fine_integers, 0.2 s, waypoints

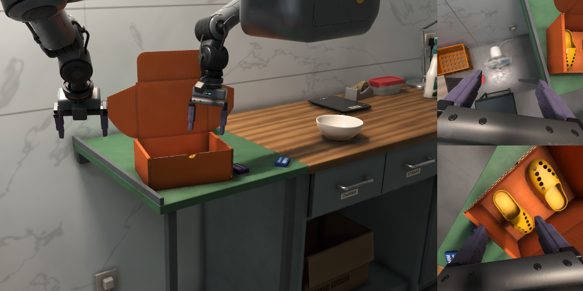R 369 -54 147, 1 11 -99, 81 58 8, 82. L 432 317 204, 39 -27 -88, -57 -82 0, 94. Base. Camera -669 971 587, 66 -68 -32, -72 -70 1
36922,-5384,14670,-14213,-27547,-1636,8215,43229,31656,20445,27816,-8782,6990,9400,0,0,0

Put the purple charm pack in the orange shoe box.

35555,-8841,14663,-15912,-26119,-2144,8215,43231,31648,20439,27822,-8781,6989,9400,-4,-11,0
